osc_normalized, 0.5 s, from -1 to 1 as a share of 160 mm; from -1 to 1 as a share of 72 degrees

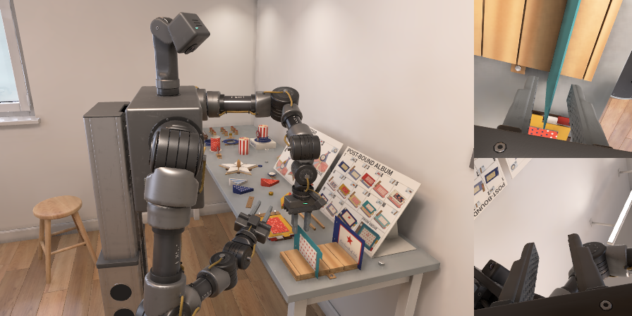R 348 46 169, 56 75 34, -83 51 25, 32. L 462 -14 113, 2 0 -100, -99 -15 -2, 32. Base. Camera 89 -984 731, 15 93 -34, 99 -15 1

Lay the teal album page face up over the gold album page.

[0.000, 0.000, 0.000, 0.000, 0.000, 0.000, 0.41, 0.002, -0.001, -0.006, 0.000, 0.001, -0.007, 1.00, 0.000, 0.000, 0.000]
